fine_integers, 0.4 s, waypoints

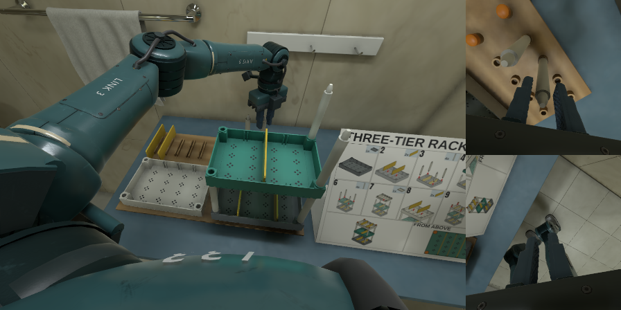R 330 -280 253, 1 1 -100, -43 -90 -1, 14. L 620 205 133, 0 0 -100, 87 -49 0, 28. Base. Head 29 47. Camera 99 38 552, 60 33 -73, 48 -88 0
33048,-27968,25346,-30559,6979,-114,1378,61955,20527,13345,-27074,-15905,4,2762,0,0,0,4998,8189

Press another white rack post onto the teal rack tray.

33052,-27972,25395,-30558,6980,-114,1378,61955,20527,12145,-27089,-15727,-164,2558,2,-3,3,4983,8189
